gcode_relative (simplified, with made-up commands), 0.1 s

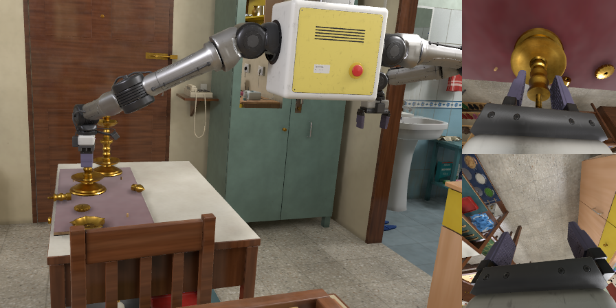R 260 -365 288, 0 0 -100, 0 -100 0, 94. L 345 714 121, 0 0 -100, -100 0 0, 45. Base. Camera -1295 629 560, 94 -26 -23, -25 -97 6

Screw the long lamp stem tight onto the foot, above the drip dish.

T2 G91 G1 X0.0 Y0.6 Z-0.4 A0.0 B0.0 C12.3 S44.9
